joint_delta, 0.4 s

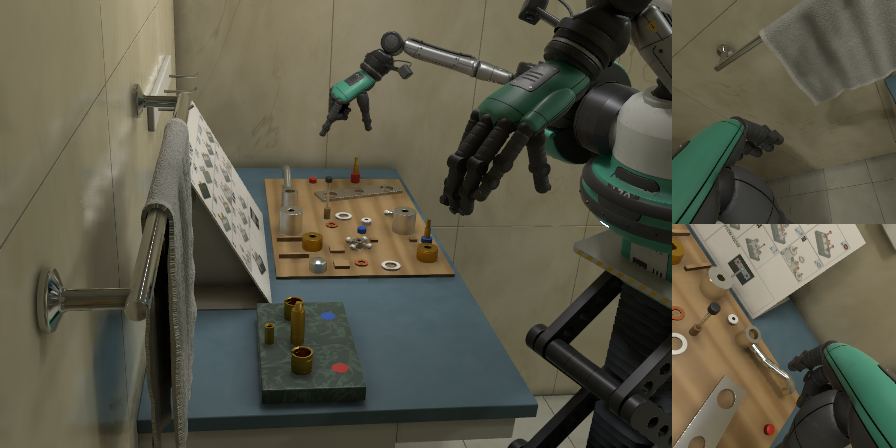R joints 113 125 -89 85 98 -69 -45, 239 -732 175, -4 -17 -99, 100 -2 -3, 72, tips 15 -12 123, 15 106 124, 6 43 75, -10 40 66, -21 39 59. L joints 99 40 -46 93 62 -108 37, 561 206 402, 0 0 -100, -100 0 0, 96, tips 15 12 123, 21 -106 124, 4 -106 125, -13 -107 122, -28 -104 102. Torso joints 213. Base. Camera 1053 780 669, -43 -81 -39, -89 45 5

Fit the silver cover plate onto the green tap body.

R509494491451568457503499t500500500i500500500m500500500r500500500l500500500 B500500500
